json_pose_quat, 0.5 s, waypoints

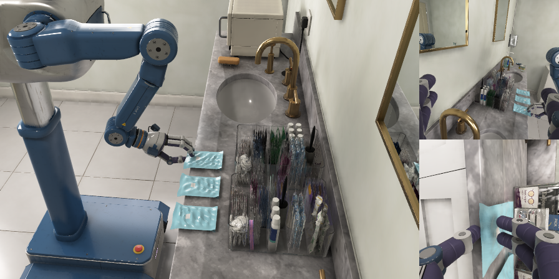R 472 -170 13, 87 15 -46, 47 1 88, 18, tips 0 -18 146, 12 17 147, -12 17 147. L 627 342 423, 33 -94 -6, -94 -33 3, 126, tips 0 75 145, 12 -74 147, -12 -74 147. Camera 634 -1136 845, -7 78 -62, 100 9 0
{"right": {"position": [0.472, -0.170, 0.013], "rotation": [0.319, 0.574, 0.635, 0.407], "gripper": 0.018, "thumb": [0.000, -0.018, 0.146], "index": [0.012, 0.017, 0.147], "middle": [-0.012, 0.017, 0.147]}, "left": {"position": [0.627, 0.342, 0.423], "rotation": [0.404, 0.601, -0.413, 0.551], "gripper": 0.126, "thumb": [0.000, 0.075, 0.145], "index": [0.012, -0.074, 0.147], "middle": [-0.012, -0.074, 0.147]}}

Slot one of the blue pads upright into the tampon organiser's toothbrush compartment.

{"right": {"position": [0.485, -0.171, 0.051], "rotation": [0.319, 0.575, 0.635, 0.407], "gripper": 0.005, "thumb": [0.000, -0.013, 0.145], "index": [0.012, 0.006, 0.146], "middle": [-0.012, 0.012, 0.146]}, "left": {"position": [0.627, 0.342, 0.422], "rotation": [0.404, 0.602, -0.412, 0.552]}}
